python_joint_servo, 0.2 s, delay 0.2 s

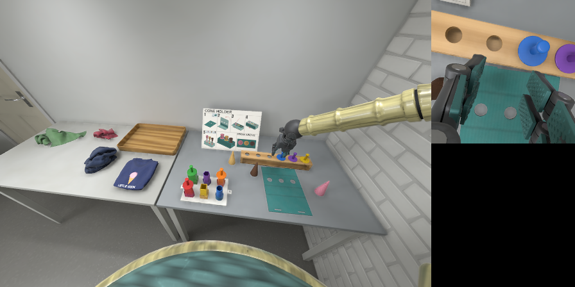R joints 128 37 28 110 -93 -40 72, 777 -278 975, 33 -3 -94, -10 -99 0, 50. Torso joints 714. Base. Camera 134 10 1570, 74 10 -66, 13 -99 0
arm.servo_j([2.231, 0.650, 0.493, 1.918, -1.623, -0.696, 1.253])
arm.gripper.move(0.050)
torso.move(0.714)
base.move(0.000, 0.000, 0.000)

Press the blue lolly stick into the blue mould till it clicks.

arm.servo_j([2.201, 0.686, 0.464, 1.835, -1.590, -0.672, 1.169])
torso.move(0.713)
